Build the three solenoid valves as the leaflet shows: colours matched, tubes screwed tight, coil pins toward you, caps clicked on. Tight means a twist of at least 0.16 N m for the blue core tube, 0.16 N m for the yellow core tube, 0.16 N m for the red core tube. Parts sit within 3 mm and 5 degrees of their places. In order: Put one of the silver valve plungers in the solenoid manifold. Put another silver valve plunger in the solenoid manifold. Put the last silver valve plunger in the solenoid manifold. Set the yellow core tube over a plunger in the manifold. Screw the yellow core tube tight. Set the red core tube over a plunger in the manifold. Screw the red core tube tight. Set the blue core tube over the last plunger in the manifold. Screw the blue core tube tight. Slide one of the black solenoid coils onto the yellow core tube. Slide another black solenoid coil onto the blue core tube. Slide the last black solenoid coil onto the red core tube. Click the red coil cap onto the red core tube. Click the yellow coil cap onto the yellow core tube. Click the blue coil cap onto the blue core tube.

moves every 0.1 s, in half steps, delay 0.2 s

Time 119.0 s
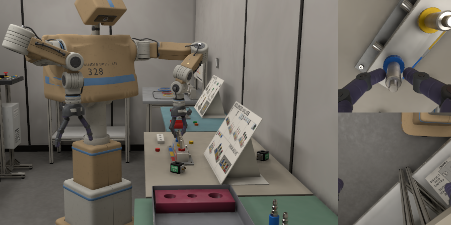C511 R406608639500600500571500570126t500426646i500574647e364512621 L509628750500600500445500417021t500519645i500481646e534529786

L499498502500378500500t500502501
L499496502500376500500e500502500
L497496500500380500500
L498498499500378500500
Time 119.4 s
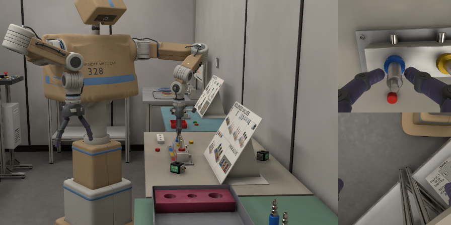C511 R406608639500600500571500570126t500426646i500574647e364512621 L509628750500600500529500404025t500521646i500479646e534530787

L499498502500378500500
L499498502500376500500
L497498503500376500500e500504500
L499498502500378500500
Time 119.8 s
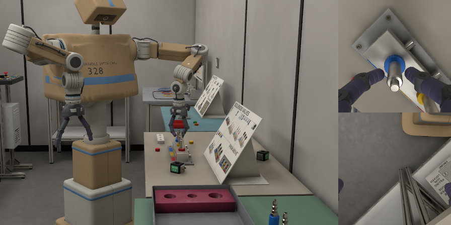C511 R406608639500600500571500570126t500426646i500574647e364512621 L509628750500600500592500461025t500521646i500479646e534532788

L499496502500376500500
L499496502500378500500
L499498502500376500500e500504500
L499498502500378500500
